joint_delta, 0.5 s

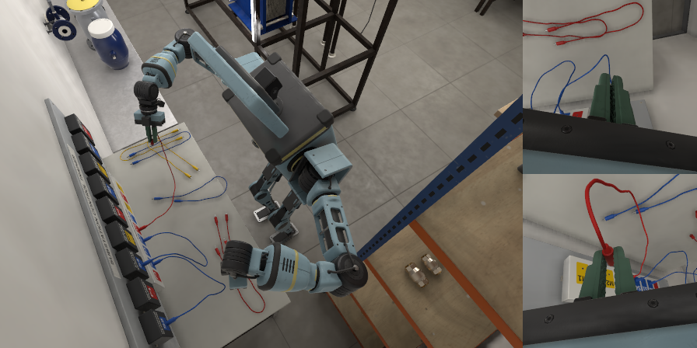R joints 113 78 -90 118 99 -61 -14, 466 -309 1027, 32 41 -85, -80 60 -1, 11. L joints 129 71 -84 109 103 -106 16, 428 382 1140, 6 -4 -100, 43 91 -1, 3. Torso joints 452. Base. Camera 452 580 2128, -24 -41 -88, -86 51 -1

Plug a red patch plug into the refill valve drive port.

R551466545446316380957489 L498500498500499502499504 T501 B500500500
